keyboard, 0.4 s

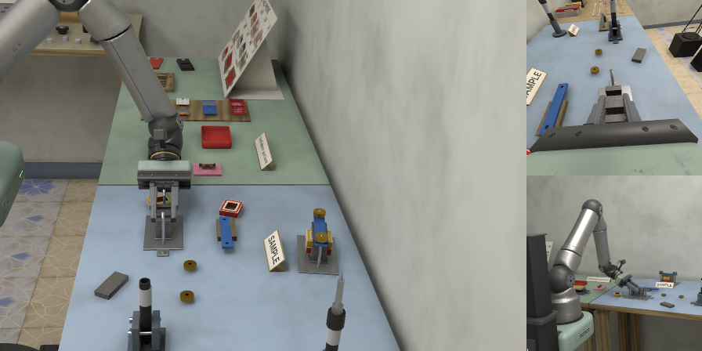R -164 702 1155, 9 54 -84, -99 0 -10, 30. Base. Camera 746, 3 46 89, 100 -6 0

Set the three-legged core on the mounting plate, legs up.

> f3 i1 z14
